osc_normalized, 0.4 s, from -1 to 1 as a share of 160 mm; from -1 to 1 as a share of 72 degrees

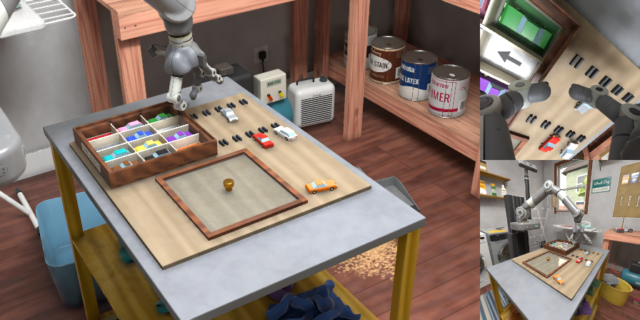R 668 199 84, 8 6 -100, 84 53 10, 23, tips 0 -24 158, 30 124 157, 0 22 160, -30 118 163. Base. Camera -33 -1313 914, 42 74 -52, 86 -51 -4

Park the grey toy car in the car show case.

[0.554, -0.128, -0.027, -0.006, 0.021, -0.446, 0.70, 0.000, 0.000, 0.000, 0.000, 0.000, 0.000, 0.000, 0.000, 0.000, 0.000, -0.008, 0.006, 0.000, 0.000, 0.000]
